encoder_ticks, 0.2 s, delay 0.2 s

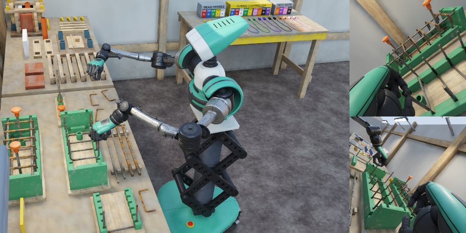R joints 49 54 -23 72 122 -72 -67, 578 -302 239, 25 51 -82, 37 73 57, 9, tips 18 30 106, 18 64 108, 6 43 74, -10 40 66, -21 39 60. L joints 84 48 -82 102 40 -67 66, 609 166 177, 18 1 -98, -98 -6 -18, 0, tips 17 -36 107, 19 -53 108, 6 -43 68, -10 -41 61, -19 -36 57. Torso joints 269. Base. Camera 696 1618 1284, -25 -80 -55, -97 25 7
2600,2661,1790,2871,3432,1229,1280,9,18,30,106,18,64,108,6,43,74,-10,40,66,-21,39,60,3000,2596,1119,3212,2502,1284,2794,0,17,-36,107,19,-53,108,6,-43,68,-10,-41,61,-19,-36,57,269,0,0,2048

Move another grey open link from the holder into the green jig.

2600,2660,1790,2871,3432,1229,1280,9,18,30,106,18,64,107,6,43,74,-10,40,66,-21,39,60,2993,2593,1119,3208,2495,1282,2808,0,20,-57,92,24,-33,92,6,-43,69,-10,-41,61,-18,-36,57,269,0,0,2048
